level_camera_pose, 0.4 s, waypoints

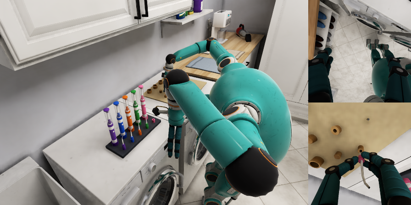R 33 698 1212, -20 98 -4, 20 1 -98, 5, tips 0 -10 145, 12 12 146, -12 11 146. L 48 495 497, 0 100 -1, 26 1 97, 126, tips 0 75 145, 12 -74 147, -12 -74 147. Base. Camera 772, -4 55 83, 100 7 0
R508675553480598496520501402005t500500500i500500500m500500500 L512624374500600499526501597126t500500500i500500500m500500500 B500500500

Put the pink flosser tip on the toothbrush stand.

R507670551480598496521500402000t500505498i500495498m500496498
